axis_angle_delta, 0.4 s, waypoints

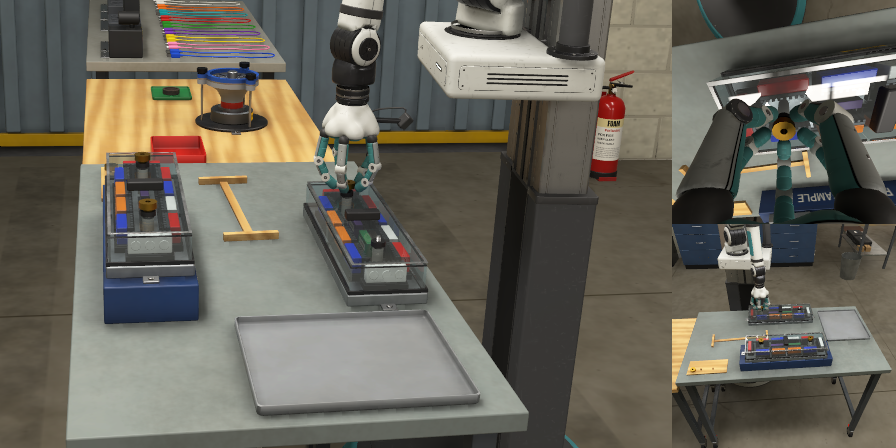R 325 164 947, 0 0 -100, 84 55 0, 34, tips 0 -25 147, 23 -8 146, 15 20 146, -15 20 147, -23 -8 147. Base. Camera 567 2098 1583, -11 -93 -35, -99 10 5

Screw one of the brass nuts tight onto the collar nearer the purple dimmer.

position: 0.0 0.0 0.0; rotation: 0.00 0.00 1.00 49.9; gripper: 3.4; thumb: 0.0 0.0 0.0; index: 0.0 0.0 0.0; middle: 0.0 0.0 0.0; ring: 0.1 0.0 0.0; little: 0.0 0.0 0.0
base: 0.0 0.0 0.0
